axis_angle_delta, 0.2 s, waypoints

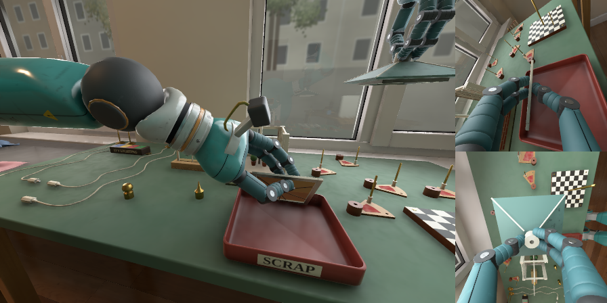R 578 -283 287, 0 1 -100, -99 12 0, 12, tips 0 -17 145, 12 11 146, -12 15 147. L 426 -50 80, 31 -80 -52, -81 6 -58, 0, tips 0 7 145, 12 -8 147, -12 -8 146. Base. Head 7 17. Camera 188 11 197, 95 11 -30, 12 -99 0

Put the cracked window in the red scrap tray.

right position: 0.0 0.0 0.0; gripper: 0.0; thumb: 0.0 1.9 -0.8; index: 0.0 -1.1 -0.5; middle: 0.0 -2.0 -0.9
left position: -0.4 0.0 -1.0; rotation: 0.89 0.42 0.16 3.2; thumb: 0.0 0.1 0.0; index: 0.0 -0.1 0.0; middle: 0.0 -0.1 0.0
base: 0.0 0.0 0.0
head: 0.1 0.0
